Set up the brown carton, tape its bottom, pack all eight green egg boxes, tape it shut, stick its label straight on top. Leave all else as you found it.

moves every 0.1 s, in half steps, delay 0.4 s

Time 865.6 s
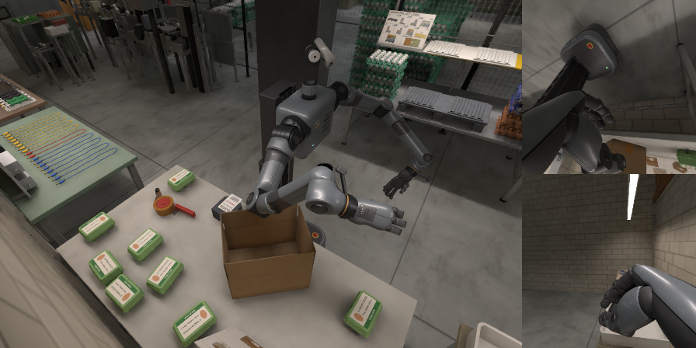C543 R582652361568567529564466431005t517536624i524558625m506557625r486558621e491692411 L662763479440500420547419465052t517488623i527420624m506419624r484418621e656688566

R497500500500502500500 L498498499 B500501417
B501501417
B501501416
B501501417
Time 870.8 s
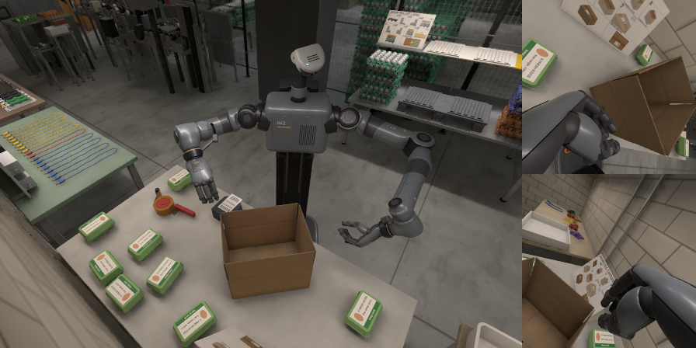C543 R456671402516598486532481407010t517533624i525560625m506560625r486560621e411678501 L572715400435526572534426558010t517467624i525440625m506440624r486439621e650668459

R544530511499488514500 L512458507465508496500
R542528511499488514500 L512460507465508493500
R540524510499488514500 L512456507465508493500
R539524512499488514500 L514458508465508493500
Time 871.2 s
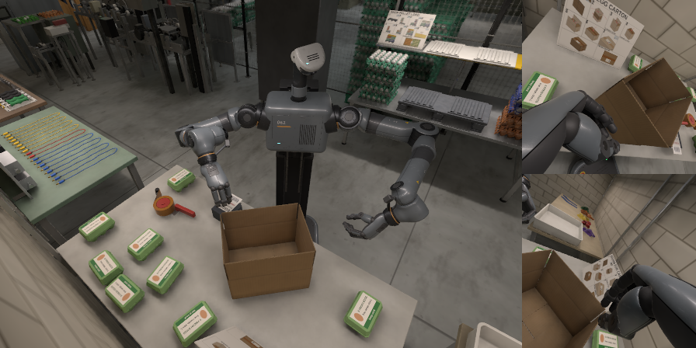C543 R465678404507599486542485411010t517533624i525560625m506560625r486560621e411677500 L575707401440544567539443573010t517467624i525440625m506440624r486439621e654661466

R538522513499488512500 L512458507466506492500
R532516511498490509500 L510458507466506489500
R523512510498492509500 L508460509466506489500
R518508509498492509500 L508466506473504492500
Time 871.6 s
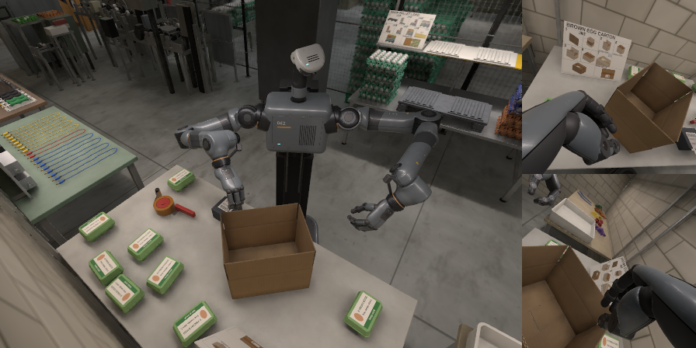C543 R474685406497599486551490415010t517533624i525560625m506560625r486560621e411677498 L578699402447564556541462583010t517467624i525440625m506440624r486439621e657652473

R517506508500492507500 L506476505480502493500
R510504503 L503488502
hold
R500502500500500500500 L500500500500502500500
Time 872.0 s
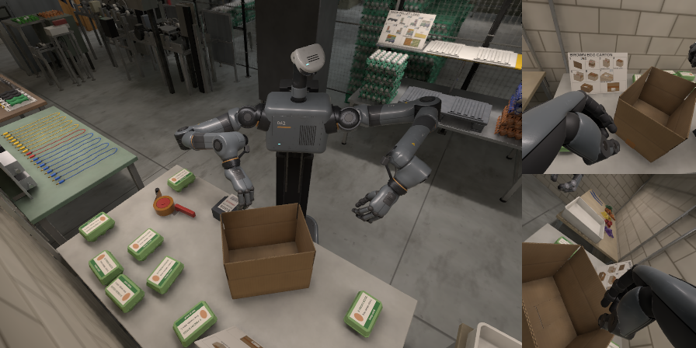C543 R480688409490598484558493419010t517533624i525560625m506560625r486560621e412677495 L580691403454580539543481588010t517467624i525440625m506440624r486439621e658642482

hold
hold
L500500500
hold
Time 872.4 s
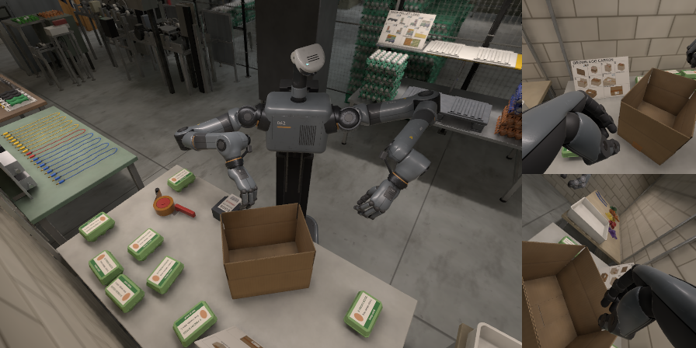C543 R482689410488598484560494421010t517533624i525560625m506560625r486560621e412676494 L581689403457583534543486589010t517467624i525440625m506440624r486439621e658638486

R498498499502498501500 L498498499498502499500
R495496496505494504500 L496494499491508496500
R491494496509488504500 L481492498485514494500
R491496496512484507500 L465492496479520491500
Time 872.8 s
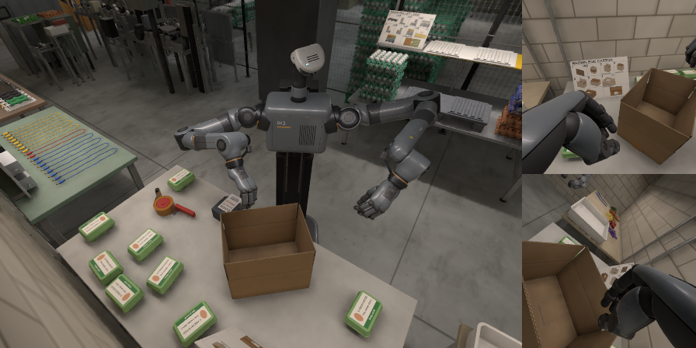C543 R481689410488598484560494421010t517533624i525560625m506560625r486560621e412676494 L581689403457583535544486589010t517467624i525440625m506440624r486439621e658638486

R488500496514482505500 L447498490476524489500
R488504496515480506500 L431508485474524488500
R488508499515478506500 L418518483476522489500
R492512501515476504500 L406524482476522489500e476560419
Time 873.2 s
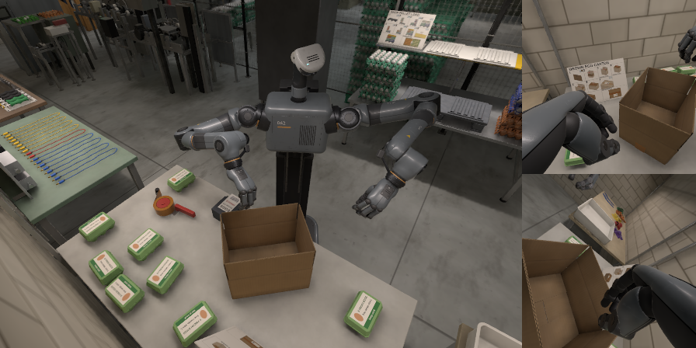C543 R480688409487598488565499424010t517533624i525560625m506560625r486560621e412675493 L579688403463587531550491586010t517467624i525440625m506440624r486439621e658639485

R492518504513476502500 L399530481476522489500
R492524507513476502500 L397536480476522489500
R494528508512476501500 L400542479477520490500
R496532509511476498500 L403544479479518491500
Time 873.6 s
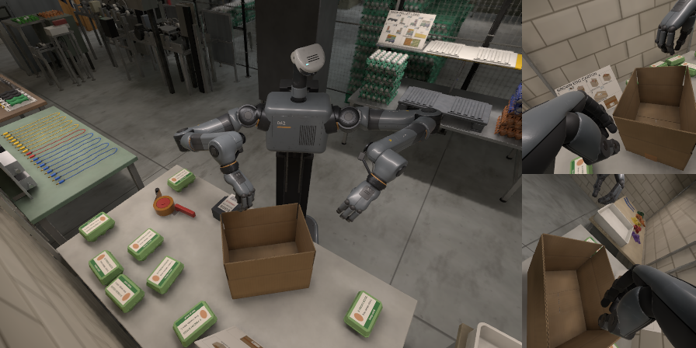C543 R478689409483598496576511436010t517533624i525560625m506560625r486560621e413674488 L564690399475595519565501576010t517467624i525440625m506440624r486439621e657649473

R497536510511476498500 L407548480479518491500
R498538509511474498500 L409554481479518491500
R501540508510474497500 L412560481479520491500
R501544508509476494500 L416564479479520491500
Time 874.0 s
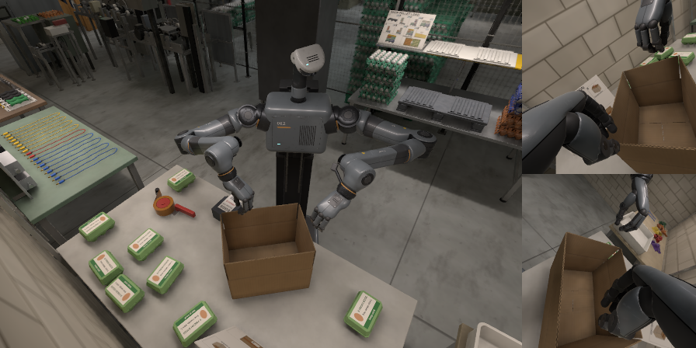C543 R476695411482598502587517453010t517533624i525560625m506560625r486560621e414675486 L542698394485599506577508564010t517467624i525440625m506440624r486439621e647662454

R503548510509476494500 L420570480479518491500
R504550511508474493500 L425574480477520490500e432536474
R506552509508474493500 L434582480477520490500e437532480
R507556508508474493500 L444590481477520490500
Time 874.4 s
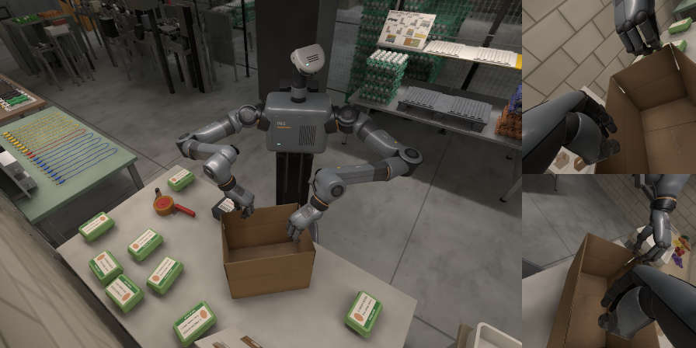C543 R476703413483598506594518472010t517533624i525560625m506560625r486560621e416679485 L523709389492599492586511550010t517466624i525440625m506440624r486439621e632672441

R507558508506476492500 L458598483474522491500
R508558506506476489500 L472604484474522491500
R505544526502480491500 L488586483482518491500
R497516560494490495500 L500542477
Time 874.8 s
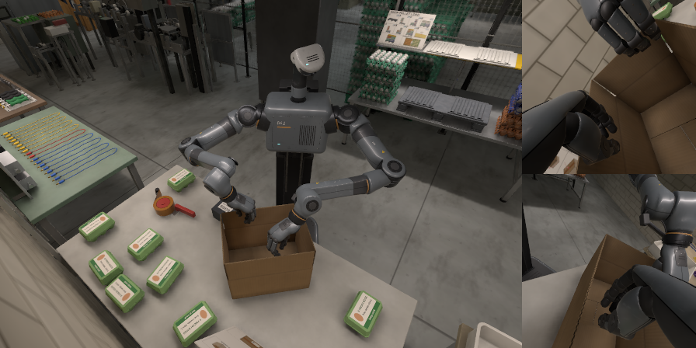C543 R477714415487599510599514492010t517533624i525560625m506560625r486560621e417684484 L507725384497597477593511535010t517466624i525440625m506440624r486439621e617680435

R492500580487498498500 L506510479497502500500
R491508578486500499500
R491522571488500499500i500499499
R491534561490498500500e481476578
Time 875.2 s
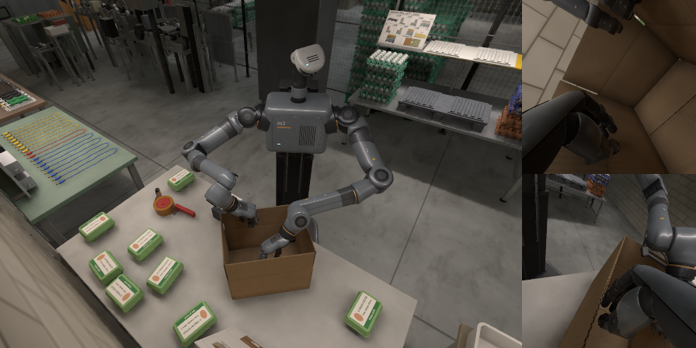C543 R478725419492599510599508508010t517533624i525560625m506560625r486560621e419689485 L501743380499593464598509520010t517466624i525440625m506440624r486440621e608688434

R494546551490498500500i500499499e488482572
R493554542488498499500
R493560535487498498500 Lr500499500
R495564526486498499500
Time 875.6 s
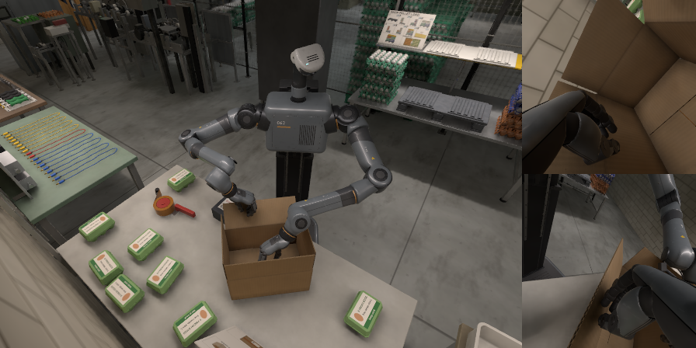C543 R476727434493600499600507507010t517533624i525560625m506560625r486560621e413686504 L500743379498593463598510518010t517466624i525440625m506440624r486440621e607688434

R498564516486500499500i500501501
R498560506484500498500i500502501
R498526499487500498500i500503501 L505480504
R499466494 L500444523
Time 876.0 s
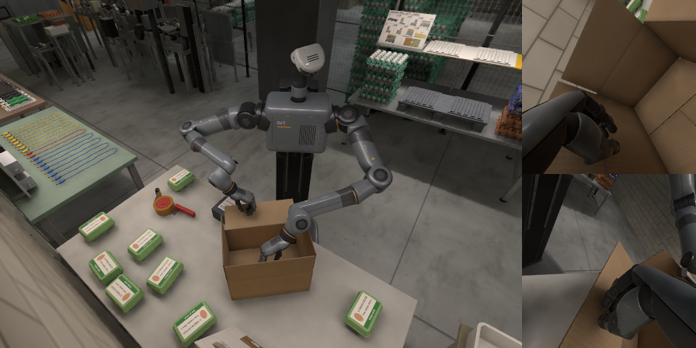C543 R475738442495599488600506507009t517533624i525559624m506560625r486560621e411684518 L501743379498593463598510518010t517467624i525440625m506440624r486440621e607688434

R501422488i500503501 L498414529504496501500t500505500i500495500m500495500r500495500
R502410487499500502500i500503501 L502400517511490506500t500511500i501489500m500489500r499491500
R502406484 L509398504517484508500t500516500i501485500m500487500r499485500e514450488
R501400478 L517398500520482507500t500518500i502483500m500486500r498483500e517448490
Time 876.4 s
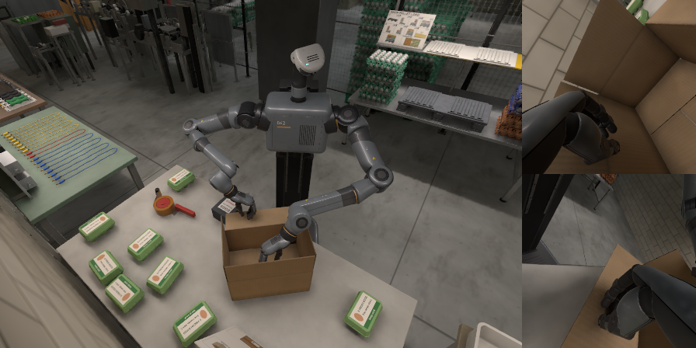C543 R475746443497598479600505507009t517533624i525559624m506560624r486560621e412686525 L501740380498593463598509519010t517467624i525440625m506440624r486439621e608687434

R503396477i500499500 L526402505521480509500t500518499i502482500m500485500r499487501e525452497
R503396477 L538410509523478510500t500518499i502482500m500483500r499485501
R503418482 L552420511524478511500t500517500i502483500m500481500r498482500
R503462492 L563434513524478511500t501515500i501487500m500480500r498479499
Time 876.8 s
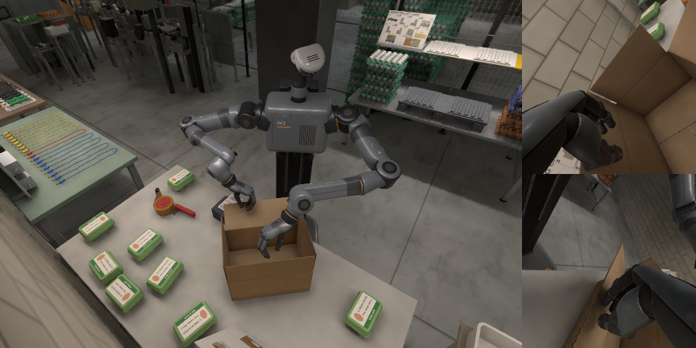C543 R475726440496597478600506507011t517533624i525562625m506560625r486560621e410680523 L502719383497595470595511528034t517479624i526428625m506428624r485427621e612679432

R501492498 L572450514524478511500t500515499i501490500m500483500r499487499
L576464515524476511500r499492499
L582476517527476511500i501494499r500496500
L588486519527478511500
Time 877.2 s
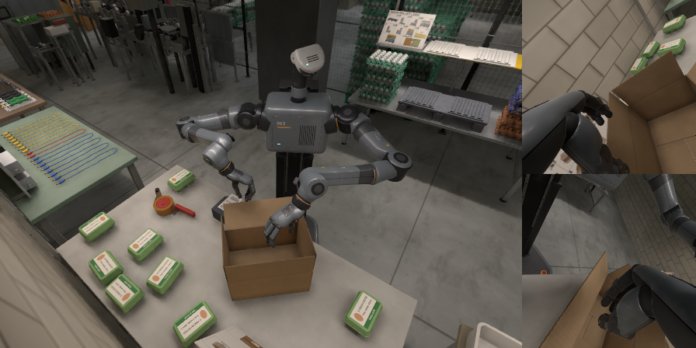C543 R476707436496597478600506507010t517533624i525561625m506560625r486560621e409676515 L512701386493599486588512545079t517501624i528405625m506407625r483406622e619670433

L594494521524478511500e572480560
L597500521524478511500e572470567
Re499496502 L600502521524476511500
L599502522524476511500e561466582
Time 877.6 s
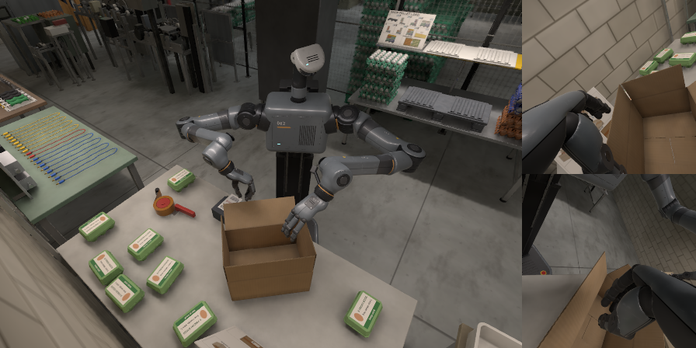C543 R476707436496597478600505507010t517533624i525561625m506560625r486560621e409676515 L528693390486599503578509562096t517512622i529395624m506393625r482394621e633667441

L599500522524478511500
L599502522527478511500
L593492520526478509500
L588486519524478511500
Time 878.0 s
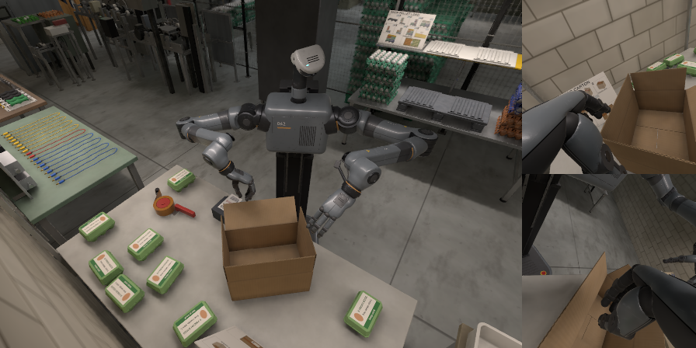C543 R476707436496597478600506507010t517533624i525561625m506560625r486560621e409676515 L549693395476596517565504576096t517513622i529395624m506393625r482393621e648661456

L575484517523480510500
L559482512517484508500
L536486505509490504500
L516494502
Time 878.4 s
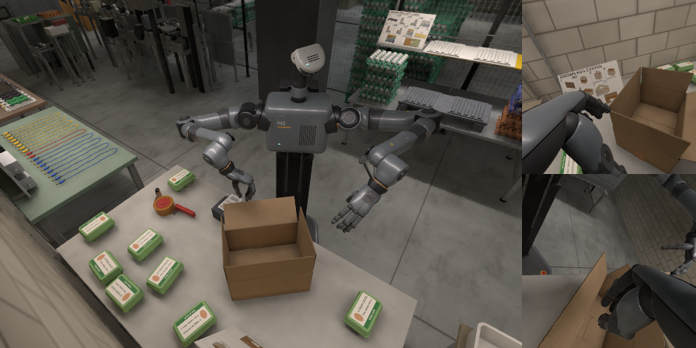C543 R476707436496598478600505507010t517533624i525561625m506560625r486560621e409675515 L569692401464589529552493585096t517513622i529395624m506393625r482393621e657650474

L503498500503500500500
hold
hold
hold
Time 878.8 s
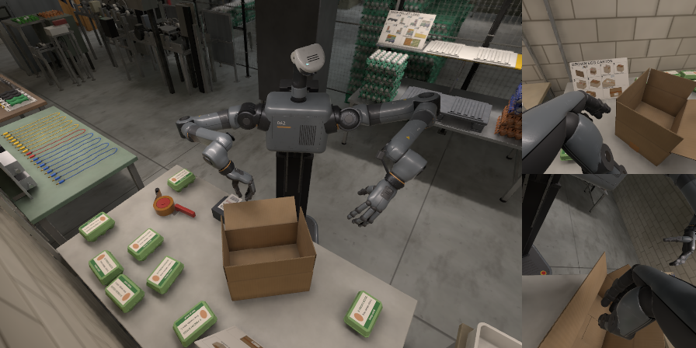C543 R476707436496597478600505507010t517533624i525561625m506560625r486560621e409675515 L579689403456584533543487589096t517513622i529395624m506393625r482393621e658639485

hold
hold
hold
hold
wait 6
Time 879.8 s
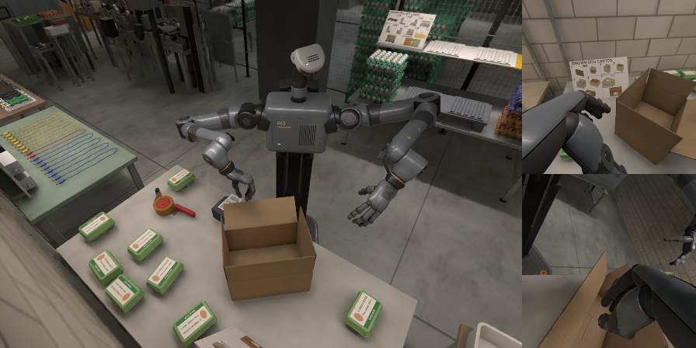C543 R476707436496597478600506507010t517533624i525561625m506560625r486560621e409675515 L579689403457583534543486589096t517513622i529395624m506393625r482393621e658639485

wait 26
Rt500498500i500502500
Rt499484503i502519501m500510502r500504501
Rt499462500i504545495m500534500r498519502
Rt500446492i506556487m500553493r496547496
Rt501449483i505546483m500554484r495556488
Rt501466484m500539482r495547483
Rt501482487i501513491
Rt500489491
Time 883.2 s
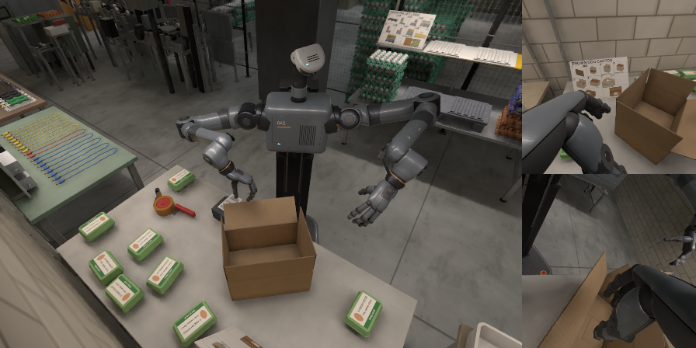C543 R476707436496597478600506507060t516509626i528591624m506581626r485572623e409675515 L579689403457583534543486589096t517513622i529395624m506393625r482393621e658639485

Rr499506496
Rt500499498
Rt500499499
hold
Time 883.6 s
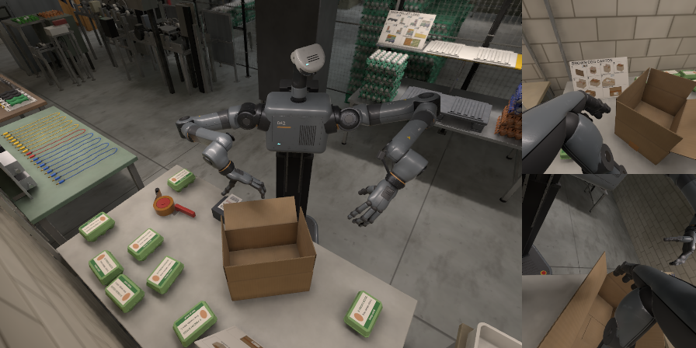C543 R476707436496597478600506507096t517465609i532628608m506630608r480626607e409675515 L579689403457583534543486589096t517513622i529395624m506393625r482393621e658639485

hold
R489498492503508500500t500505503i499496504m500496504r501494505
R478498483504518501500i499495504
R469498479506528499500t500505504i499495504m500496504r501494505
R460500477507534500500t500502503i500499500m500499500r500497503
R454498481508536499500t500504503i500498502m500499501 L500500500
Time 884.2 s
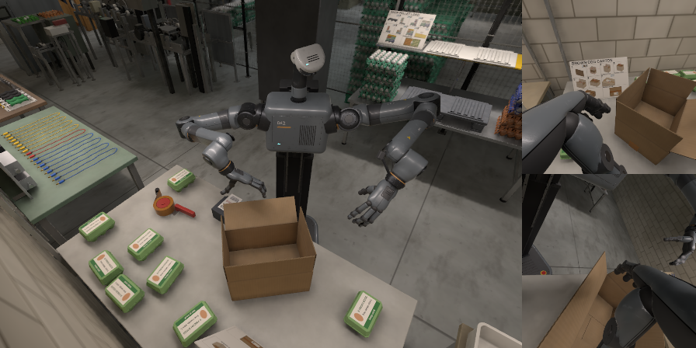C543 R476707436496597478600506507096t517463606i532630606m506631607r479631604e409675515 L579689403457583534543486589096t517513622i529395624m506393625r482393621e658639485

R452498487508536499500t500500501i500499501m500498502
R452500491508536499500t500503501i500500501m500499500r500499500
R452500494508536499500t499508505i500497501m500497501
R451500498507536498500t500501500i500499500m500499500
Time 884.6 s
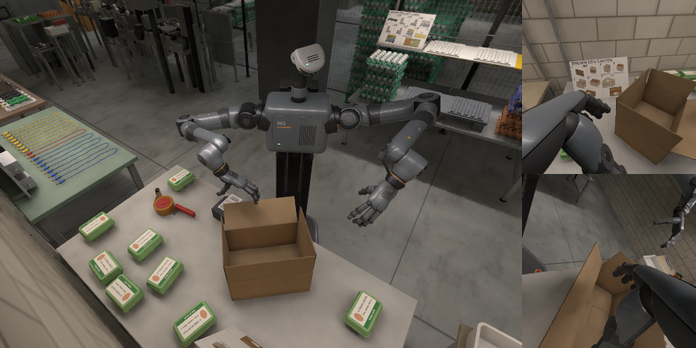C543 R469707431492598484599506488096t517469611i531625610m506626612r480624610e409673516 L579689403457583534543486589096t517513622i529395624m506393625r482393621e658639485

R449502501507538498500t500503502i500497502m500498502
R449502504508536499500t500505503i500496503m500498502
R451502505510536497500t500507504m500497501
R450502507508536496500t500494498i500501500m500501501
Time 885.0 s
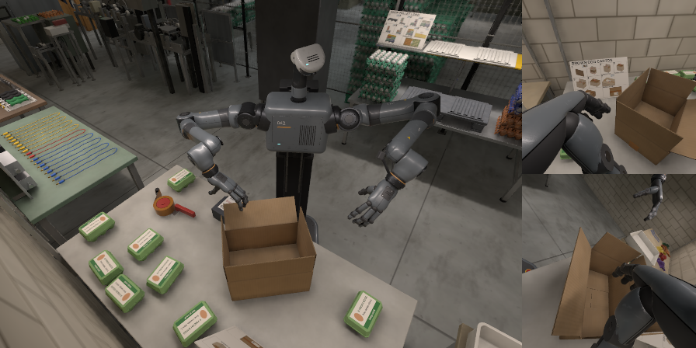C543 R459707429490599493592506462096t517472613i531624611m506625612r480623611e409672520 L579689403457583534543486589096t517513622i529395624m506393625r482393621e658639485

R448504509508536496500m500502500e505502526
R447506510508536496500t500492496
R447506510507536498500
R447506510507536498500
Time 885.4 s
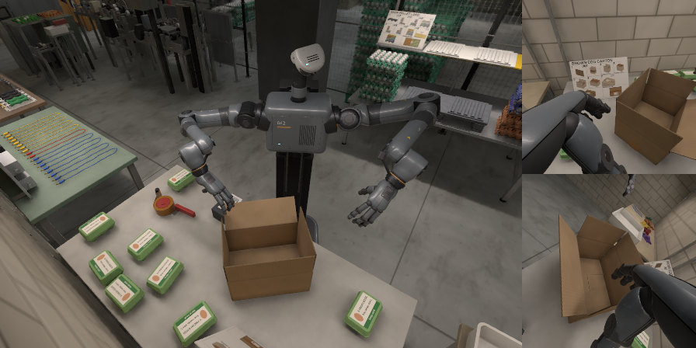C543 R448707430492600502578507438096t517478617i531619614m506622614r480623611e409674526 L579689403457583534543486589096t517513622i529395624m506393625r482393621e658639485

R446506509508536496500
R446508509508536496500
R446508509506536495500
R446510509506536495500
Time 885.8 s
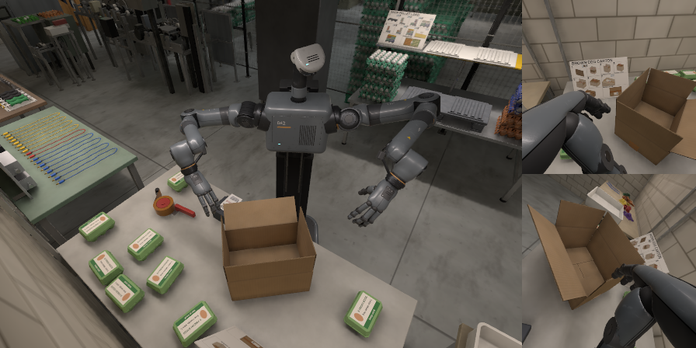C543 R436708432497600509559509419096t517470613i531622613m506624614r480623611e411675532 L579689403457583534543486589096t517513622i529395624m506393625r482393621e658639485

R446510509506536495500
R445512506508536496500e501494508
R445512503506536495500e500488507
R445512503506536495500e501496506
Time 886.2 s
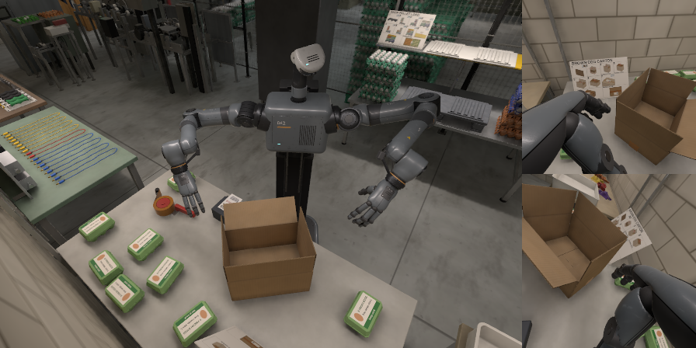C543 R425710434504599514535512407096t517470613i531622613m506624614r480623611e412677536 L579689403457583534543486589096t517513622i529395624m506393625r482393621e658639485

R448512503506536495500e500500500
R446514502506536495500e498496499
R446516499505536496500e496490495
R447516497505536496500
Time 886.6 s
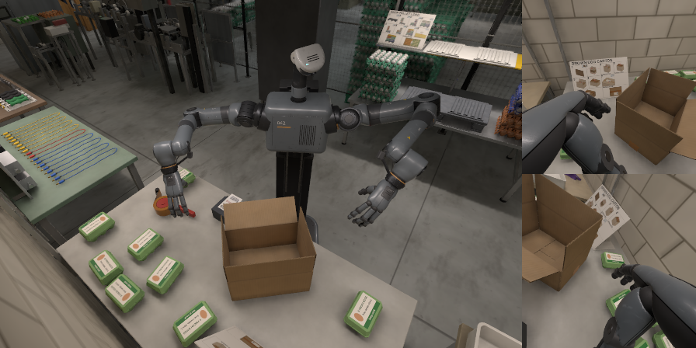C543 R413712435512598518509517402096t517470613i531622613m506624614r480623611e412676538 L579689403457583534543486589096t517513622i529395624m506393625r482393621e658639485

R447516497505536496500
R448516496505536496500
R449518494504536495500
R449520491504536495500
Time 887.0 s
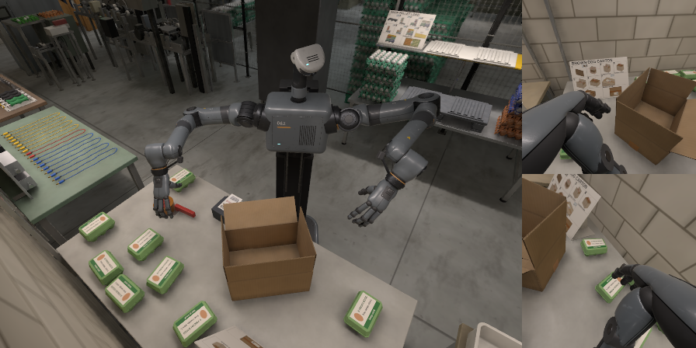C543 R401715436521596518482522404096t517470613i531622613m506624614r480623611e412676538 L579689403457583534543486589096t517513622i529395624m506393625r482393621e658639485

R450520490504538498500
R453520489504538498500
R453520489504536498500
R454520488504536498500
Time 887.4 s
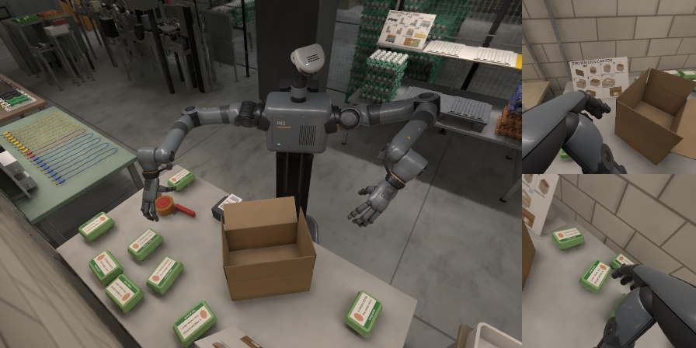C543 R389720434531594514455527415096t517470613i531622613m506624614r480623611e411674534 L579689403457583534543486589096t517513622i529395624m506393625r482393621e658639485

R455522486504538498500
R458524486504538498500
R459524484503536500500
R461526485503536500500
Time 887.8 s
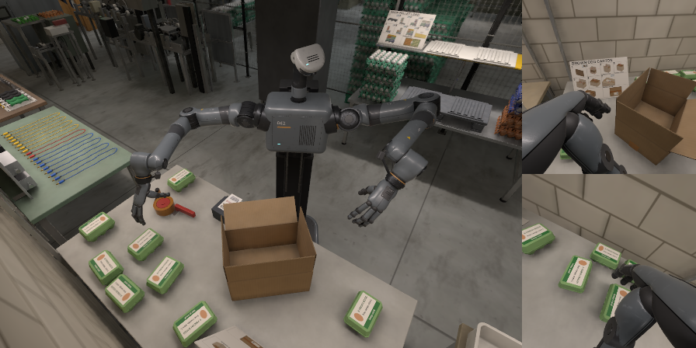C543 R380723432535593509436531430096t517470613i531622613m506624614r480623611e410673530 L579689403457583534543486589096t517513622i529395624m506393625r482393621e658639485

R462526487503538500500
R465526486504538501500
R468528486503536502500
R470528487503536502500
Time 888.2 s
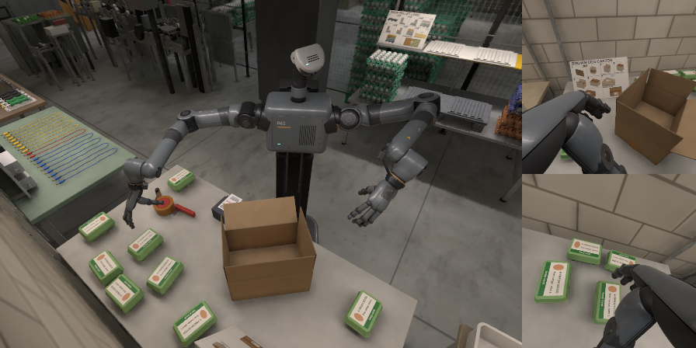C543 R370729428539592502420535451096t517470613i531622613m506624614r480623611e409673523 L579689403457583534543486589096t517513622i529395624m506393625r482393621e658639485

R473528489503538502500
R477528490503538502500
R482530494503536502500
R485530496504536505500
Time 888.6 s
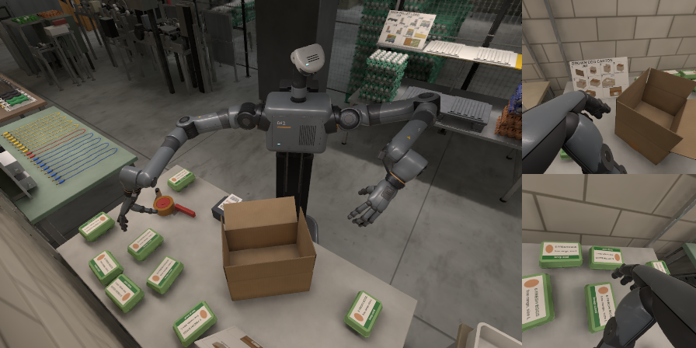C543 R363734425538592494410536477096t517470613i531622613m506624614r480623611e409677515 L579689403457583534543486589096t517513622i529395624m506393625r482393621e658639485

R487530500504538505500
R492530504504538505500
R496530509505536506500
R499530514504536508500
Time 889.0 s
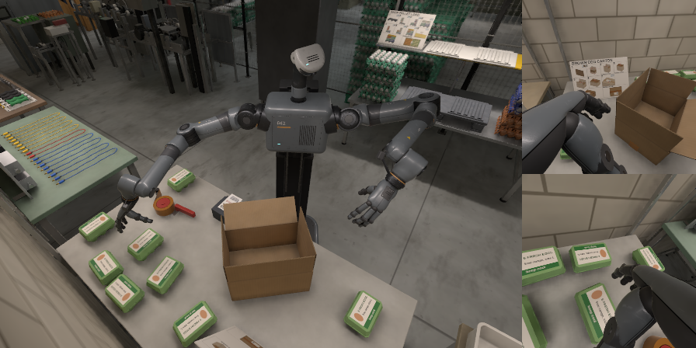C543 R357741422534593486406535504096t517470613i531622613m506624614r480623611e411682508 L579689403457583534543486589096t517513622i529395624m506393625r482393621e658639485

R506530519504534508500e503510502
R508524519502528507500
R508516516504522505500
R504510511503512502500
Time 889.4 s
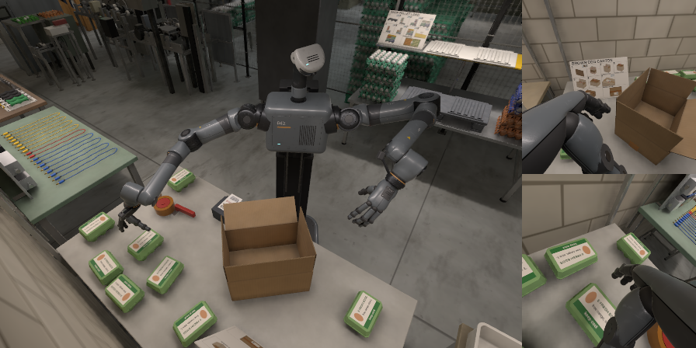C543 R355747423525595481410531531096t517470613i531622613m506624614r480623611e412686503 L579689403457583534543486589096t517513622i529395624m506393625r482393621e658639485

hold
hold
hold
hold
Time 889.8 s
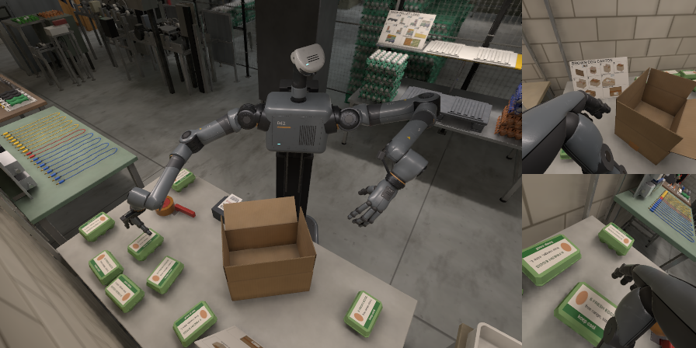C543 R356753427516596478418525551096t517470613i531622613m506624614r480623611e413688504 L579689403457583534543486589096t517513622i529395624m506393625r482393621e658639485

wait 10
R494544505500502500500
R487584508
R491588506
R496572502
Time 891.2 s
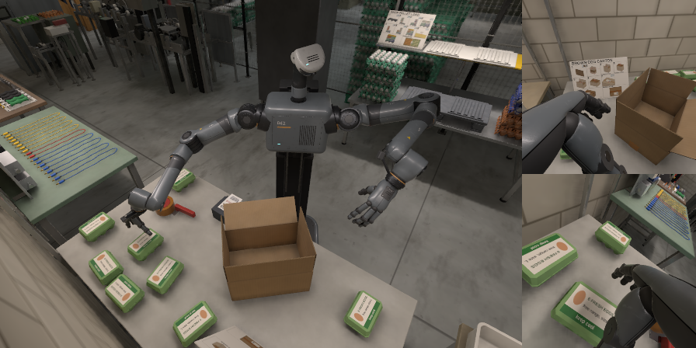C543 R356753427515597479418524552096t517470613i531622613m506624614r480623611e413688504 L579689403457583534543486589096t517513622i529395624m506393625r482393621e658639485

R499564502499502502500
R502558501
R502534501
R500512500
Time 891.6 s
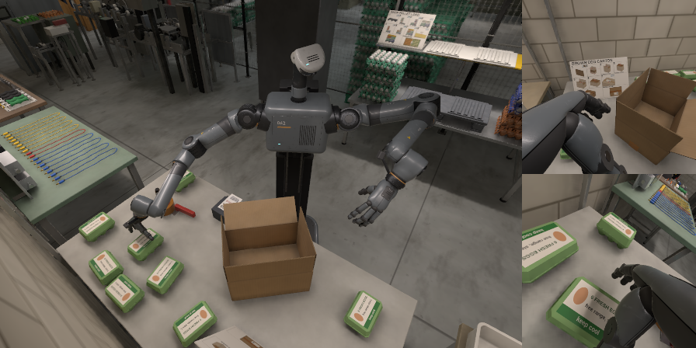C543 R354766428516596479419525553096t517470613i531622613m506624614r480623611e416694500 L579689403457583534543486589096t517513622i529395624m506393625r482393621e658639485

hold
Rt500502501i500497502m500496502r500497502
Rt500509504i499491506m500491506r501492506
Rt500513506i499488508m500487508r501488508
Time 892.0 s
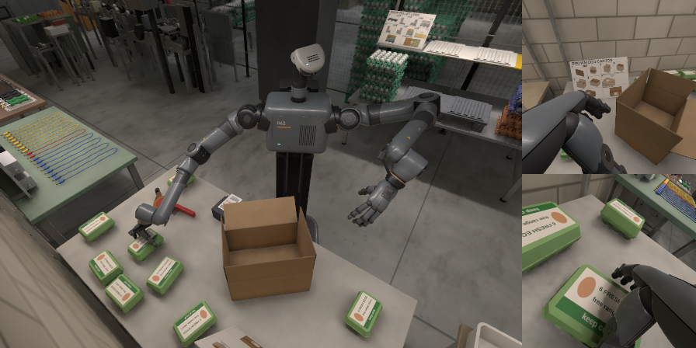C543 R354778428515596478419525553096t517470613i531622613m506624614r480623611e420698495 L579689403457583534543486589096t517513622i529395624m506393625r482393621e658639485

Rt500510505i499488507m500488507r501488507
Ri499488506m500488505r501488505
Rt500502501i499489504m500489503r501489503
Rt500503501i499490502m500490501r501491501
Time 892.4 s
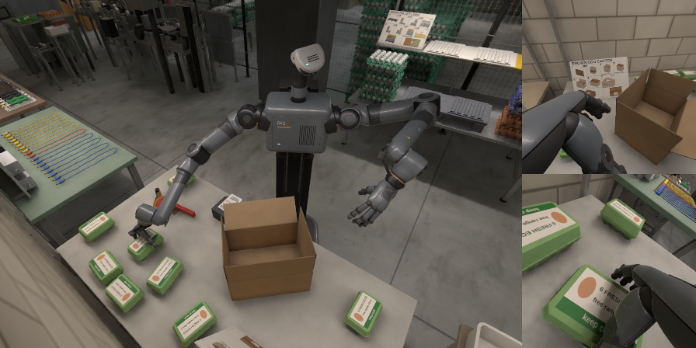C543 R354778428515596478419525553096t517472614i530619616m506620616r481620613e420699495 L579689403457583534543486589096t517513622i529395624m506393625r482393621e658639485

Rt500504502i500504498m500489500r501489500
Rt500508503i501506498m500488500r501488500
Rt500511503m500500501r500499500
Rt500504501i499490502m500499500r500499500
